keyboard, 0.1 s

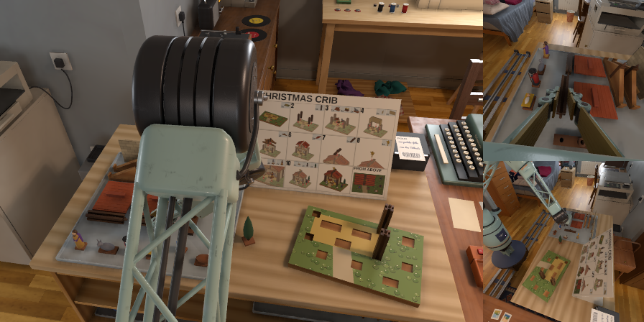R -247 833 694, -70 70 11, 16 0 99, 21. Base. Camera 888, -1 67 74, 100 2 0

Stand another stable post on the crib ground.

> r4 x21
